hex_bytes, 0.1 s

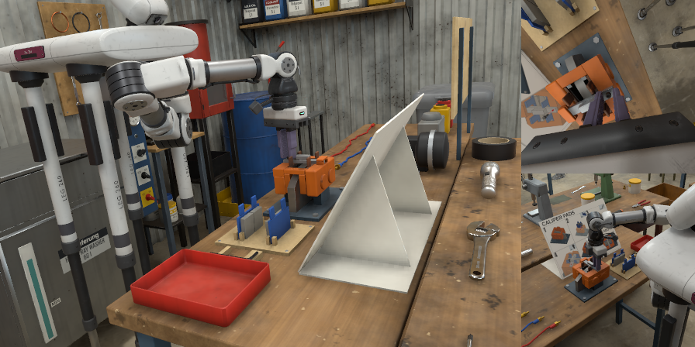R 44 265 1078, 0 100 -1, -71 0 70, 18. Base. Camera 400, -3 28 96, 99 11 0

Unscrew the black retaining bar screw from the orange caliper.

800800800800800800FFF800800800
